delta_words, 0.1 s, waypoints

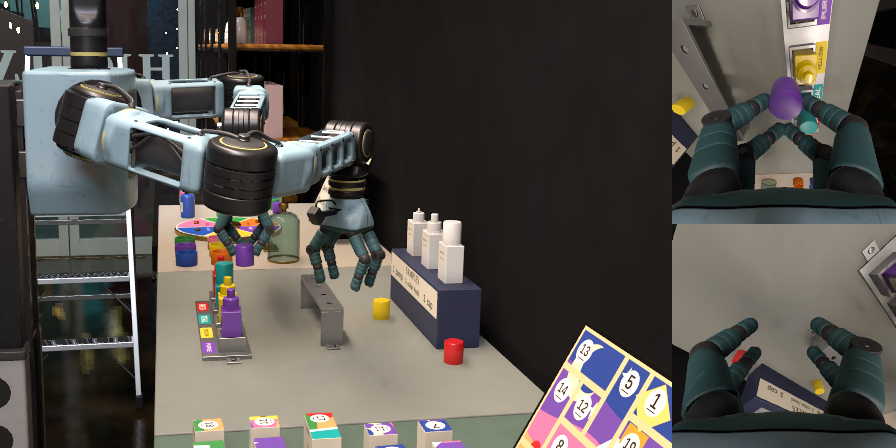R 21 365 1440, 0 100 1, -80 -1 60, 54, tips 19 -34 131, 19 35 131, -19 35 131, -19 -35 131. L -160 357 1631, 1 99 10, -100 2 -7, 27, tips 19 23 130, 19 -20 131, -19 -5 130, -19 6 130. Base. Camera 523, 0 19 98, 100 -2 0

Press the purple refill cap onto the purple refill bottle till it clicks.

R right 24 down 8 near 32 tipaway 0 close 1t500500500i500501500m500501500r500500500 L left 18 up 4 near 82 tipaway 0 close 15t500486495i500522491m500519488r500482490
